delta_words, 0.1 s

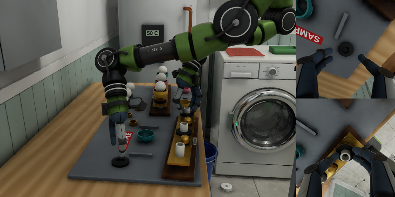R 134 387 994, 0 100 0, 80 0 59, 32, tips 0 -24 145, 12 25 146, -12 25 146. L -87 403 750, 0 100 1, 25 1 -97, 61, tips 0 40 145, 12 -39 146, -12 -39 147. Base. Camera 470, 0 33 94, 100 1 0

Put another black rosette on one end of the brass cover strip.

R down 8 tipaway 0 close 15t500506498i500496498m500495498 L right 0 tipaway 0 open 1t500500500i500500500m500500500
